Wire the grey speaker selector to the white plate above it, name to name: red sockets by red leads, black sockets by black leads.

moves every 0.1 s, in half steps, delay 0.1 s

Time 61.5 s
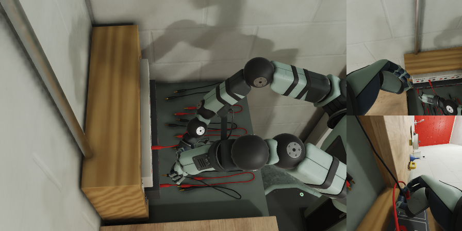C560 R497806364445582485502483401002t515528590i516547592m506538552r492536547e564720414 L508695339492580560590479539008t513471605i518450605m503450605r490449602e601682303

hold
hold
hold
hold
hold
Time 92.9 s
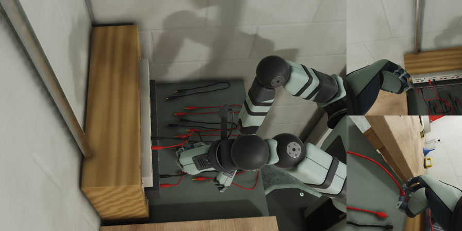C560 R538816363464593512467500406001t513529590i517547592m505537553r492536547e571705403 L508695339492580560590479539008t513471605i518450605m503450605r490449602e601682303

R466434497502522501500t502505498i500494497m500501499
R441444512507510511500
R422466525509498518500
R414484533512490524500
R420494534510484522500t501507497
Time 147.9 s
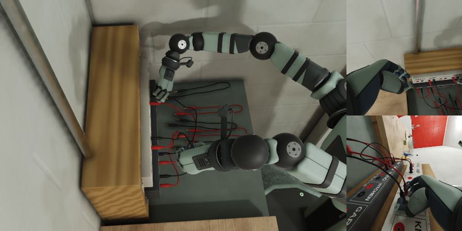C560 R484774428446582482506483402012t514524591i514559592m505536562r492534555e574731448 L508695339492580560590479539008t513471605i518450605m503450605r490449602e601682303

R520496499t500500499i500499499
Rt501505498i501496498m500500498r500500499
Rt500501500i500498500m500501500r500500501
Rt500501499i500496499m500500499r500500499
Rt500498501i500500501m500500501r500500501
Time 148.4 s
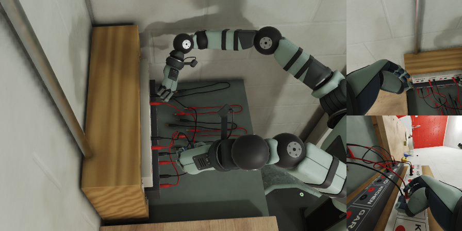C560 R487774428445582482506483402006t515527590i515554591m505537562r492534555e577726450 L508695339492580560590479539008t513471605i518450605m503450605r490449602e601682303

R503498497t500502501i500497501
Ri500496501
Rt500503500
Rt500503500i501495500
Rt500503500i501495500
Ri501495500
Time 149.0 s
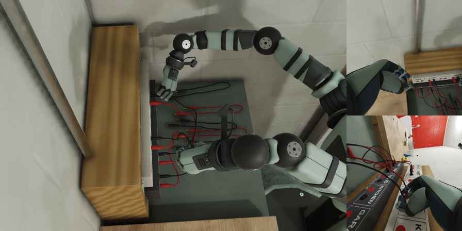C560 R487774428446582482506483402001t515529590i515549592m505536562r492534556e577727450 L508695339492580560590479539008t513471605i518450605m503450605r490449602e601682303

Rt500503500i500495500
Rt500503498i500496498
Rt502513492i503487491m500500498r500500498
Rt503522485i505480483m500500497
Rt504523484i506479482r500500497
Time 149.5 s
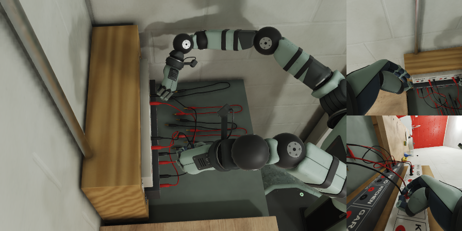C560 R487774428445582482506483402000t515530591i516545592m505536562r492534555e576727450 L508695339492580560590479539008t513471605i518450605m503450605r490449602e601682303

Rt502519488i504482487m500500497
R503496497t502514492i503487491r500500498
Rt501511494i502489493m500500497r500500498
Rr500500498
Rm500500497r500500498
hold
Rm500500498r500500498
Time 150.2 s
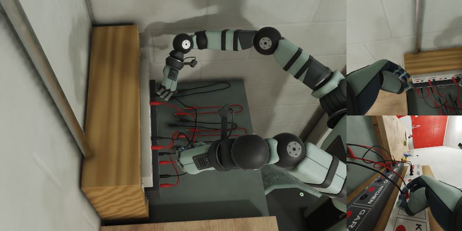C560 R487774428446582482506483402000t515532590i517544592m505537555r492534550e576727450 L508695339492580560590479539008t513471605i518450605m503450605r490449602e601682303

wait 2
Rm500501499r500501499
hold
R499496496
R497494497r500501499
R490494494t501514492i502486491
R483498492t502516490i503484489
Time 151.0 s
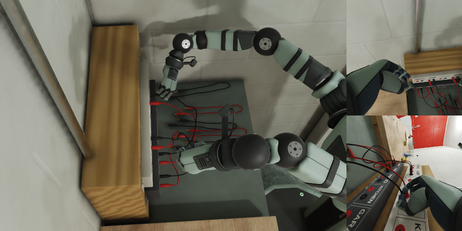C560 R486773428446582482506483402000t515532590i517544592m505537553r492536547e575728450 L509695340492580560590479539008t513471605i518450605m503450605r490449602e601682303

R480498493t502519488i503482487
R480496493t503521486i504481485
R482494494t503522484i505480483
Rt503523484i505479483
hold
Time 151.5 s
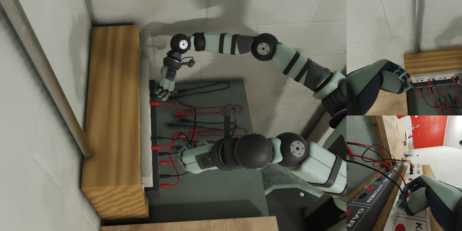C560 R485774428446583482506483402000t515532589i516544591m505537553r492536547e573732448 L509695340492580560590480539008t513471605i518450605m503450605r490449602e601683304

hold
hold
R484496494
R483498492
hold
hold
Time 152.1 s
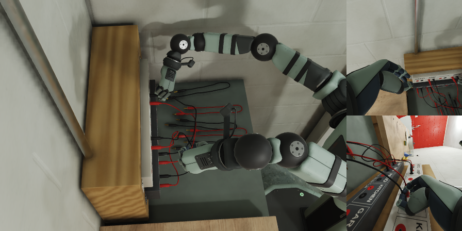C560 R485774428446582482506483402000t516532589i516544590m505537553r492536547e573732448 L509695340492580560590480539008t513471605i518450605m503450605r490449602e600683304

R493498496t503522485
R499498498t502516491i503486490m500500502r500500501
R501498498t500502498i500500498m500499506r500499504
Rt499492502i498510501m500499507r500500506
R501494496t499491503i498512502m500500504r500498507
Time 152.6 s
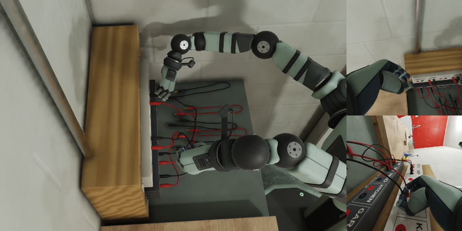C560 R485774428446582482506483402000t515532589i516545590m505537555r492535549e574730449 L508695339492580560590479539008t513471605i518450605m503450605r490449602e600683304

R507490496t498490503i498512502m500500502r500499504
R524482496t499495500i499505500m500500502r500499502
R540476494502500499500t500502499i500498500m500500503r500500501
R562478486506500492500t501505499i501495500
R585490477512502484500i501495500
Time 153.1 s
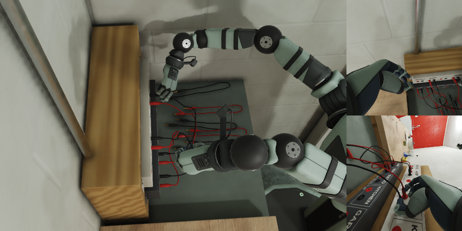C560 R488771427446582483506483402011t514523591i514556591m505536561r492534555e578723450 L508695339492580560590479539008t513471605i518450605m503450605r490449602e601682303

R599498474517502479500t500503500i500495500
R602504473519502476500i500495500e548410471
R598520470517502479500e541430466
R591540468514500482500t500502500i500497500e524450465
R576562465507498488500t500502500e505476472
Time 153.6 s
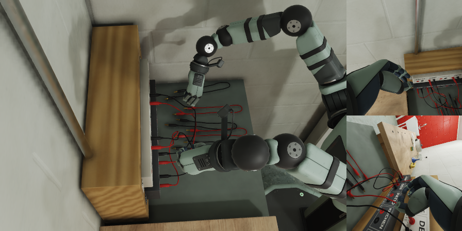C560 R514772421460592496502497400002t514528590i515549592m505537562r492534555e591697444 L508695339492579560590479539008t513471605i518450605m503450605r490449602e601682303

R558576462503496495500t500503500i500499500e487498481
R547586459500494500500t500501499i500497499
R539590459t501506497i502492496m500500498r500500498
R530594459499498502500t500502500i500501500m499500500r500499500
R523594461498498507500i500503501r500500501
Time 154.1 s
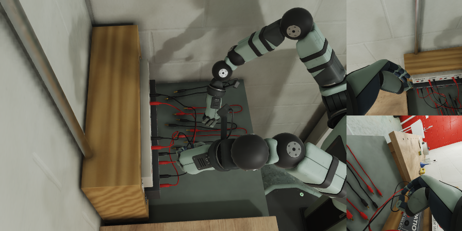C560 R529794411465594498505500400000t515531590i516545591m505537562r492534555e588696439 L508695339492580560590479539008t513471605i518450605m503450605r490449602e601682303

R513596461498500509500i499504502m500500501r500500501
R507598463498500509500
R503598464497500511500
R495594464497502511500t500498500i499502500
R475584467497502511500t500494500i499505500
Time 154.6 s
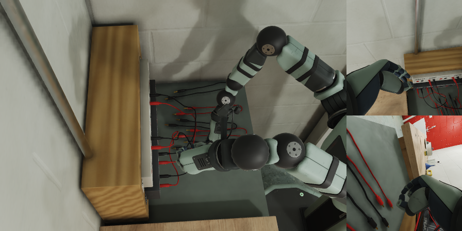C560 R532821401458591496505498400000t515532590i516547592m505537562r492534556e573715437 L508695339492580560590479539008t513471605i518450605m503450605r490449602e601682303

R454568473495500514500t500492500i499508499
R442542482496500516500
R440518491498500515500
R451506496497500511500i500501500
R466502497498500509500
